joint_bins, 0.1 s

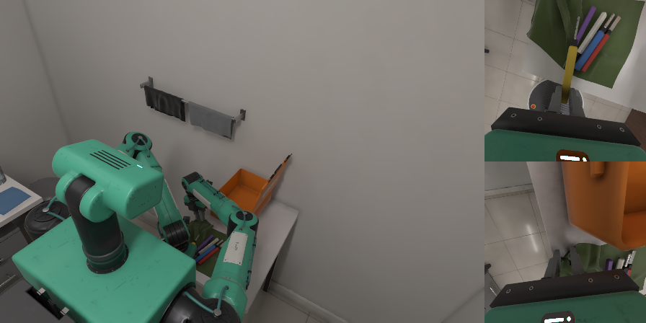R joints 73 -14 -96 52 73 -89 68, 598 153 19, 1 -20 -98, 1 -98 20, 20. L joints 91 18 -115 134 -116 80 -48, 348 49 85, 20 4 -98, 18 -98 -1, 15. Torso joints 653. Base. Camera -138 -368 1063, 72 33 -61, 49 -87 10

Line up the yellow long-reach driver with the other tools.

129 129 129 130 128 126 129 59 128 128 128 128 128 128 128 21 128 128 128 128
